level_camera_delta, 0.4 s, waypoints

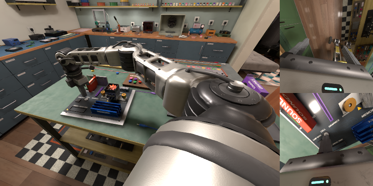R -308 369 431, 0 100 0, 83 0 -55, 0. L -499 122 -204, 0 100 0, 57 0 82, 110. Base. Head -55 40. Camera 439, 0 64 77, 100 0 0

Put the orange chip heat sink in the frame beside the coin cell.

R553440503500496500547 L500500500 B500500500
